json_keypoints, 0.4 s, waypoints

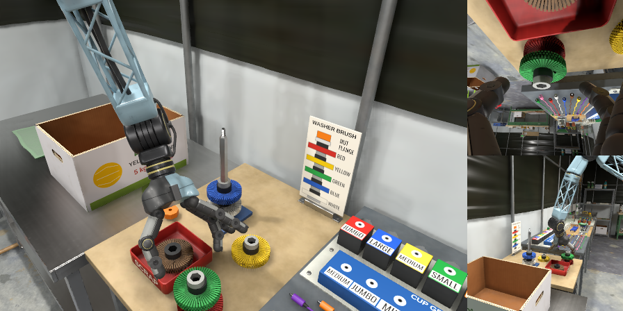R 612 68 120, 2 -59 -81, 100 1 2, 112, tips 0 -69 176, 30 121 160, 0 66 178, -30 125 157. Camera 441 -408 664, 44 74 -51, 86 -51 0
{"arm": {"points": [609.3, 139.4, 216.4, 546.1, 67.4, 118.7, 677.7, 69.3, 120.9], "thumb": [0.0, -68.9, 175.8], "index": [30.3, 121.4, 160.0], "middle": [0.0, 66.0, 178.3], "ring": [-30.3, 124.7, 156.8]}}

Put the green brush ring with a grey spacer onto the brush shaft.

{"arm": {"points": [610.3, 114.1, 176.3, 552.5, 43.3, 78.7, 670.2, 42.5, 80.6], "thumb": [0.0, -60.1, 175.8], "index": [30.3, 125.0, 156.5], "middle": [0.0, 57.9, 178.3], "ring": [-30.3, 124.8, 156.7]}}
